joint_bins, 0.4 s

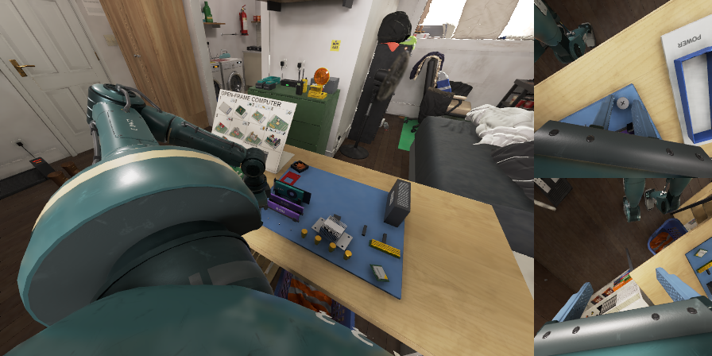R joints 113 67 -81 123 -65 109 -119, 328 -269 295, 1 1 -100, 0 100 1, 110. L joints 48 102 -77 130 77 -63 15, 254 414 20, 0 1 -100, 29 96 1, 32. Torso joints 379. Base. Head 57 40. Camera 75 71 497, 42 64 -64, 84 -54 0

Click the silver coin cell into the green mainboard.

128 128 128 128 128 128 128 255 128 128 128 128 128 128 126 0 128 128 128 128 128 128
